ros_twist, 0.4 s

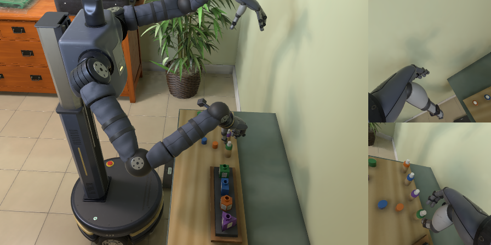R 571 -217 123, 0 -1 -100, 73 68 0, 36, tips 15 21 124, 24 72 125, 6 72 125, -10 41 66, -22 39 59. L 625 76 450, 0 0 -100, -100 0 0, 96, tips 15 12 123, 21 -106 124, 4 -106 125, -13 -107 122, -28 -104 102. Base. Camera 399 -1105 985, -1 75 -66, 100 3 2

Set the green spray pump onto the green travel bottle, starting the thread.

right_twist: {linear: {x: 0.001, y: 0.002, z: -0.027}, angular: {x: 0.01, y: 0.01, z: 0.00}}
right_gripper: {position: 0.037}
right_thumb: {thumb_x: 0.000, thumb_y: 0.000, thumb_z: 0.000}
right_index: {index_x: 0.000, index_y: 0.000, index_z: 0.000}
right_middle: {middle_x: 0.000, middle_y: 0.000, middle_z: 0.000}
right_ring: {ring_x: 0.000, ring_y: 0.000, ring_z: 0.000}
right_little: {little_x: 0.000, little_y: 0.000, little_z: 0.000}
left_twist: {linear: {x: 0.000, y: 0.000, z: 0.000}, angular: {x: 0.00, y: 0.00, z: 0.00}}
left_gripper: {position: 0.096}
left_thumb: {thumb_x: 0.000, thumb_y: 0.000, thumb_z: 0.000}
left_index: {index_x: 0.000, index_y: 0.000, index_z: 0.000}
left_middle: {middle_x: 0.000, middle_y: 0.000, middle_z: 0.000}
left_ring: {ring_x: 0.000, ring_y: 0.000, ring_z: 0.000}
left_little: {little_x: 0.000, little_y: 0.000, little_z: 0.000}
cmd_vel: {linear: {x: 0.000, y: 0.000}, angular: {z: 0.000}}
